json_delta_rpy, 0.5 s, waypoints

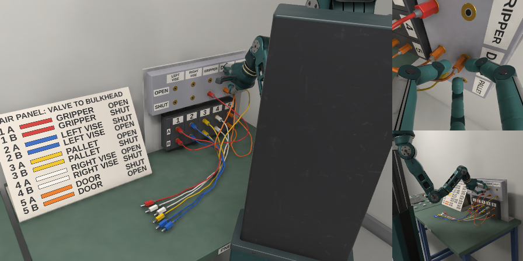R 516 265 265, 75 46 -47, 56 -8 83, 24, tips 0 -20 152, 18 11 153, -18 10 153. Base. Camera -675 63 739, 83 23 -50, 29 -96 5

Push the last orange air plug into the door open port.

{"arm": {"position": {"x": 2.5, "y": 1.6, "z": -0.2}, "rotation": {"roll": 0.0, "pitch": 0.1, "yaw": -0.1}, "grip": 0.05, "thumb": {"thumb_x": 0.0, "thumb_y": 7.9, "thumb_z": 0.0}, "index": {"index_x": -7.8, "index_y": -4.2, "index_z": -0.5}, "middle": {"middle_x": 7.6, "middle_y": -4.3, "middle_z": -0.3}}, "base": {"forward": 0.1, "left": 0.0, "turn_left": 0.0}}
